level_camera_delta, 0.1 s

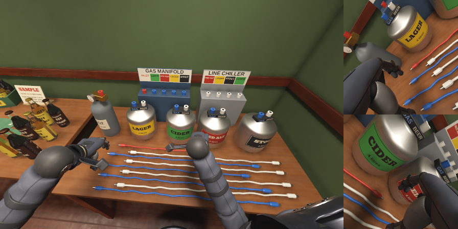R 126 541 348, 25 97 6, 9 -8 99, 76, tips 15 1 124, 23 90 125, 6 93 125, -10 40 66, -21 39 59. L -293 485 272, -17 98 7, -10 6 -99, 76, tips 15 -1 124, 23 -90 125, 6 -93 125, -10 -40 66, -21 -39 60. Base. Camera 680, 0 68 74, 100 0 0

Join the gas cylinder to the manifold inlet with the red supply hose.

R499509509500500500477t500513500i501488500m500488500r500500500l500500500 L500518526499500499477t500487500i501512500m500512500r500500500l501501500 B500500500
